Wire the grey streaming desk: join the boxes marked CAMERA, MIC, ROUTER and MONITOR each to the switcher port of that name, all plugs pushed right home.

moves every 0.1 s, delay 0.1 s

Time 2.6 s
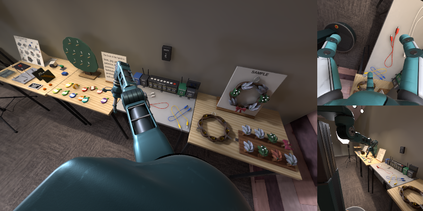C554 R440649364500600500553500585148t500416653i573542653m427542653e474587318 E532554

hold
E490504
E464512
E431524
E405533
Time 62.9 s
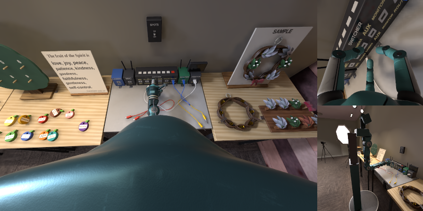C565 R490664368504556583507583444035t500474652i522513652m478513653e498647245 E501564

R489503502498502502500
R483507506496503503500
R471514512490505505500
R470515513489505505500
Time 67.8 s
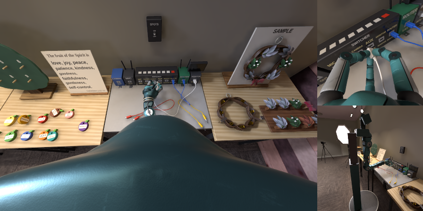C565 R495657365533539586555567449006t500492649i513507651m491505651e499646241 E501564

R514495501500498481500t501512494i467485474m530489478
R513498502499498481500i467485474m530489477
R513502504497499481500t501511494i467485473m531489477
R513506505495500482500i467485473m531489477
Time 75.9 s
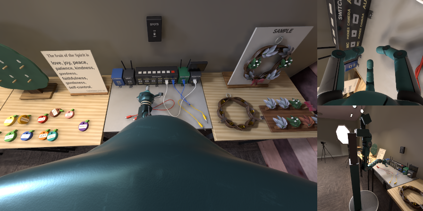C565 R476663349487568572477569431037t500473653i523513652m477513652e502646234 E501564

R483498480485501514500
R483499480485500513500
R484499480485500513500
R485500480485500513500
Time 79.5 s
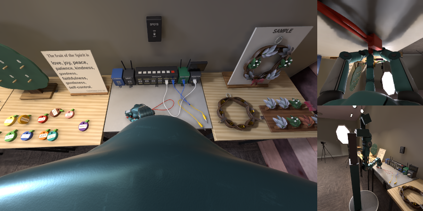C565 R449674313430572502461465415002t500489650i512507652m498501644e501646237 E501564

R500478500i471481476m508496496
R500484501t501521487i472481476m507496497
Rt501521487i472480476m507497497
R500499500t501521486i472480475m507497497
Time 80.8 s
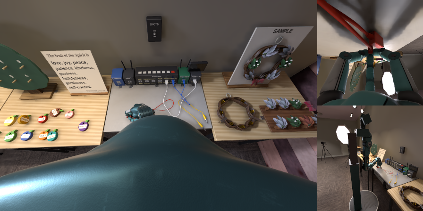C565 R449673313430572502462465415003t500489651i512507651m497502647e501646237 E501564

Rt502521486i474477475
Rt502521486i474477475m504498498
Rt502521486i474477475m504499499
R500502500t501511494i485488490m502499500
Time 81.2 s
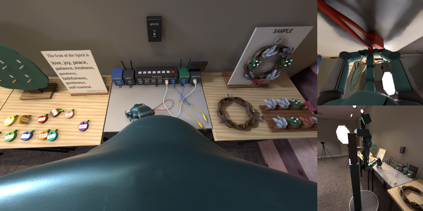C565 R449674313430572502461465415003t500489650i512507651m496502647e501646237 E501564

Rt500501500i499500500m501500500
Rt500499500i501500500m499500500
Rt500499500i501501500m498501500
R500502500500504500500t500498499i501501499m497502500
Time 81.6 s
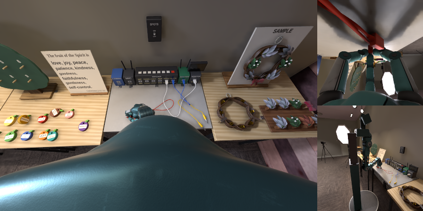C565 R449674313430572502461465415007t500487651i514508652m496503648e500646237 E501564

R500503499500509501500t500498499i502501499m497502500
R500503498500513502500t500497499i502501499m497502500
R500503498500514502500t500498500m497502500
R500502498501511502500t500498500
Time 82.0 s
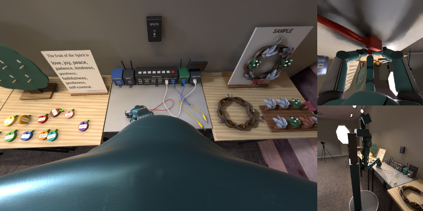C565 R449675313430571511451464420013t500484650i516509651m492505648e502646234 E501564

R500502499501506501500
R500501500500502500500
Ri499500500m501500500
Rt500498501m495503503
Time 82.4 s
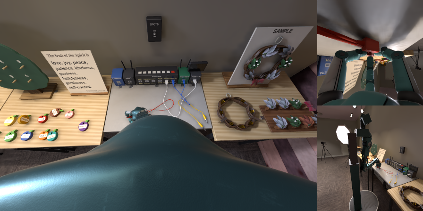C565 R449675313430570517446464424016t500482650i516510651m490506648e504645230 E501564

R500499500m494503503
R501497500500499500500t500497502i502501501m493504504
R501495500t500496501i504502501m494504502
R501495500t500496501m495503502
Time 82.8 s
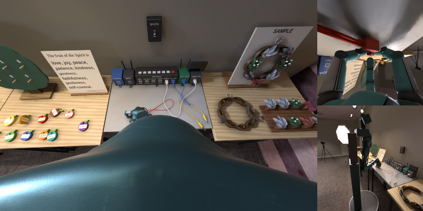C565 R449675313430570517446464424021t500480651i516509651m485509651e504645231 E501564

Ri503502501
hold
hold
R500502501500496500500t500505500i496498500m504498500
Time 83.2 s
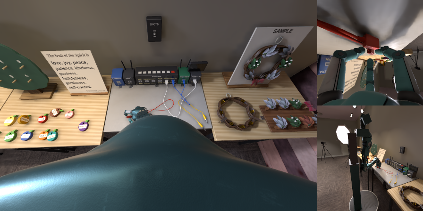C565 R450674313430570516446464424030t500477652i520512652m480512652e504645231 E501564

R501504501500492500500
R501505501500493500500t500505500i496497500m504497500
R500504500t500505500i496498500m504497500
Rt500505500i496498500m504498500
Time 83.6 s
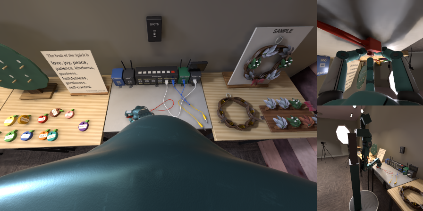C565 R450675313429570511452464420021t500482652i516509652m484509652e503645232 E501564

R500501500t500505500i496497500m504497500
Rt500505500i495497500m505497500
Rt500502499i497498498m503498498
Rt500506497i491495495m509495495
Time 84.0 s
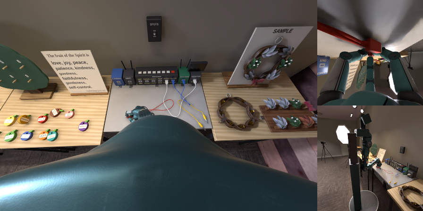C565 R450675313429570511453464420014t500486653i514508654m486508654e502645232 E501564

Rt500510494i486492491m515492491
Rt500512494i485491491m516491491
R500500500t500511494
R501494500m513492492
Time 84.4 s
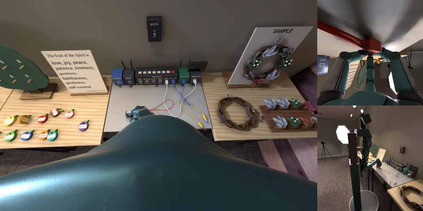C565 R450675313429569511453464420011t500487652i513507652m488507652e502645232 E501564

R501486500m512493493
R500480500i484491491m508496496
R499478500m505497498
R500485500
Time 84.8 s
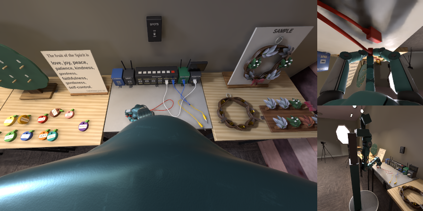C565 R450669313429570511452464420007t500488652i513507652m493504649e502646233 E501564

Rt500507497i489493494m501500500
Ri489492494
Ri489492493
Ri489492493m501500500
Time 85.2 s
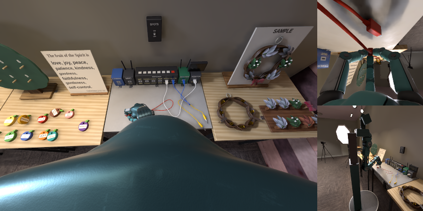C565 R450666313429570511452464420008t500487652i513507652m493504650e501646235 E501564

R499500501500500501500t501509495i488491492m502499499
R498497506497504505500t501511494i486489490m505498497
R496493512493508510500t501511494i485488490
R494491515491511513500t501511494i485488490
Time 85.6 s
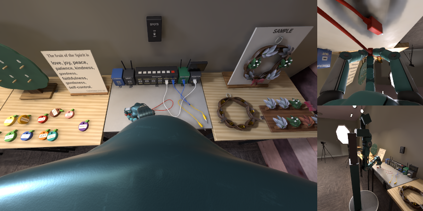C565 R449666315426567511451460422007t500488652i513507652m493504650e501646236 E501564

R493491516491511513500t501511494i486488490m504498498
R493491516491511513500t501511494i486487490m504498498
R494491516491511513500t501511494i486487489m504498498
R494492516491511514500t501511494i485487489m504499498
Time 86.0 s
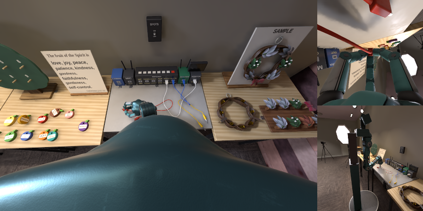C565 R446661321417553516450441437007t500488652i513507652m493504650e499646241 E501564

R494492517491511514500t501511494i485487489m503499499
R493492517491511513500t501511494i485486489m503499499
R493492517490511513500t501511494i485486489m503499499
R493493517491511513500t501511494i485486489m503499499
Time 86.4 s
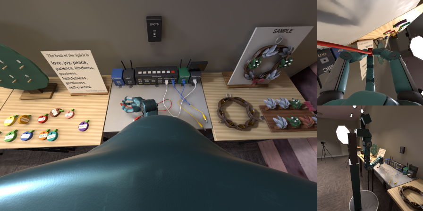C565 R443658328411539524454424453007t500488652i512507652m493504650e498647246 E501564

R494494516491511513500t501512494i485486489m502500500
R493495516491511513500t501512493i485486488
R493495517490511513500t501512493i485485488m502500499
R492496517490511512500t501512493i485485488m502500499
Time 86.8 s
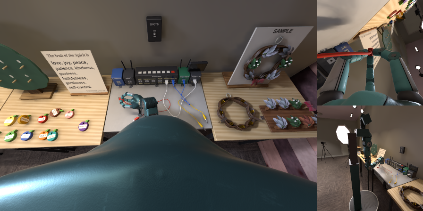C565 R440655335409526533464411471007t500488651i512507652m492504650e497646249 E501564

R493496517490511512500t501512494i485485488m501500500
R492496516491512512500t501512494i485485488m501500500
R492497516490512512500t501512494i485485488
R492498516490512512500t501512493i485485488m501500500
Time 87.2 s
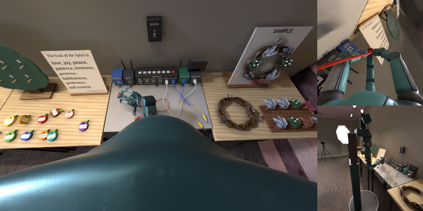C565 R437653343412516545477403488007t500488651i512507652m492505650e497646252 E501564

R492499517490511512500t501512493i485485488m501500500
R492500516490511512500t501512493i485485488m501500500
R492501516490512512500t500510495i485492492m510494494
R492504516490512511500
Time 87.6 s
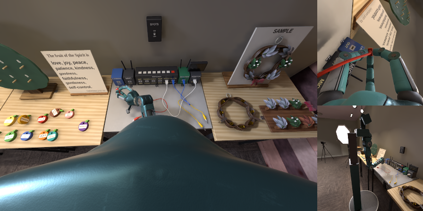C565 R434652350419508558494400505007t500488651i512507652m492505650e496646255 E501564

R492507515489512511500
R492509515489512511500
R492511514489512511500
R492513514489512510500
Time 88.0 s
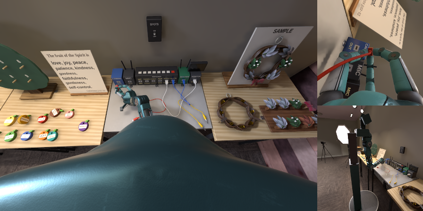C565 R431655357429505570512403520007t500487651i513507652m493504650e494646258 E501564

R491514514489512510500
R491515514489512510500
R492516513489512511500
R492516513489512511500
